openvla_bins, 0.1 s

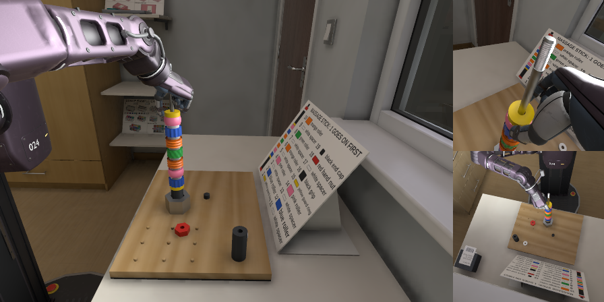R -124 -94 619, -23 66 71, 87 -19 46, 27, tips 13 12 104, 12 66 106, 5 37 58, -8 35 51, -18 34 46. Base. Camera 472, 2 -91 -41

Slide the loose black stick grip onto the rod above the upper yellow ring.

128 128 127 128 128 128 90 128 128 128 128 128 128 128 128 128 128 128 129 128 128 128 128 128 128
